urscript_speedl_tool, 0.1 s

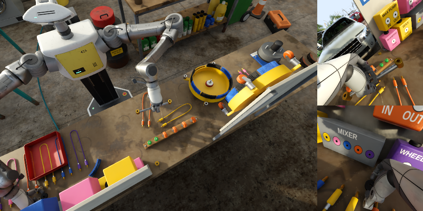R -644 1019 -73, 27 95 15, 49 0 -87, 23, tips 15 24 122, 17 78 124, 7 47 80, -11 43 72. L -26 828 400, -1 100 0, -35 0 94, 23, tips 15 -29 134, 26 -68 136, 7 -68 135, -11 -47 60. Base. Camera 1024, 0 90 44, 100 0 0

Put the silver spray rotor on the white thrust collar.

speedl(in_tool([0.000, 0.000, 0.000, 0.00, 0.00, 0.00]), a=5) # right
rq_move(198) # right
set_thumb([0.000, 0.000, 0.000]) # right
set_index([0.000, 0.000, 0.000]) # right
set_middle([0.000, 0.000, 0.000]) # right
set_ring([0.000, 0.000, 0.000]) # right
speedl(in_tool([-0.251, 0.025, -0.011, 0.03, -0.05, -0.11]), a=5) # left
rq_move(236) # left
set_thumb([0.000, 0.000, 0.000]) # left
set_index([0.000, 0.000, 0.000]) # left
set_middle([0.000, 0.000, 0.000]) # left
set_ring([0.000, 0.000, 0.000]) # left
set_base([0.000, 0.000, 0.00])
